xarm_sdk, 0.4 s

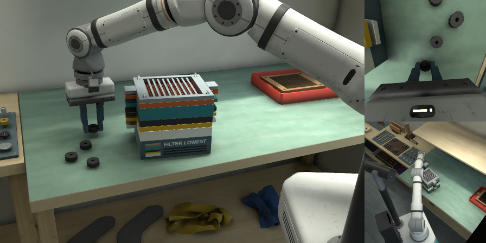R 366 653 829, -1 0 -100, -42 91 0, 26. Camera -539 426 1302, 90 0 -45, 1 -100 3
arm.set_servo_cartesian([365.5, 652.8, 828.9, 179.9, -0.5, -155.2])
arm.set_gripper_position(203)

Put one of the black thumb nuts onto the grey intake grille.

arm.set_servo_cartesian([352.8, 626.7, 904.7, 179.8, -0.4, -139.2])
arm.set_gripper_position(127)
